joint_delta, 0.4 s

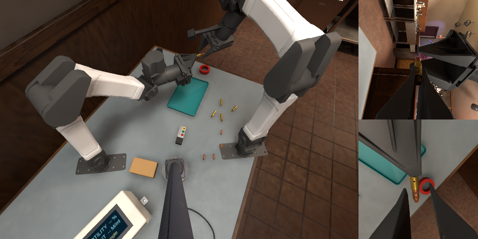R joints 13 9 76 75 82 78, 407 -149 226, 31 22 -93, 84 40 37, 30. L joints 48 12 126 -46 68 -99, 395 -114 222, 33 -94 -2, -14 -7 99, 8. Camera -96 -6 626, 47 -5 -88, -10 -99 0

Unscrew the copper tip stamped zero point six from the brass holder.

R500518474528503500500 L493518514466495363492
